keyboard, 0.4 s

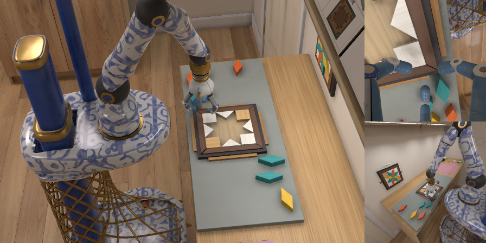R -20 1366 1413, -1 100 0, -74 0 67, 47, tips 0 -32 132, 27 15 133, -27 16 133. Base. Camera 2230, -5 71 70, 100 7 0

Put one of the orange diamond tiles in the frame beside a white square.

> a21 w98 q17
